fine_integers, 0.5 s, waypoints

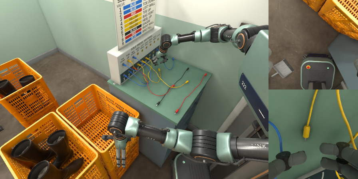R 411 -628 78, 11 -24 -97, 94 35 2, 18, tips 0 -18 129, 12 17 131, -12 17 130. L 615 83 86, 0 0 -100, 0 -100 0, 126, tips 0 75 145, 12 -74 147, -12 -74 147. Base. Camera 528 387 823, 6 -69 -72, -100 -7 -2
41143,-62815,7755,16571,23909,-1961,1819,0,-1813,12932,1152,1692,13090,-1152,1742,13025,61519,8309,8622,-31404,-27,48,12610,0,7515,14544,1152,-7409,14653,-1151,-7409,14653,0,0,0

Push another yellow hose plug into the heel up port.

39994,-62850,3983,17884,22291,-1669,1803,0,-1888,12945,1152,1682,13097,-1152,1732,13033,61512,8287,8636,-31399,-30,37,12610,0,7516,14543,1151,-7410,14652,-1152,-7410,14652,9,2,-2
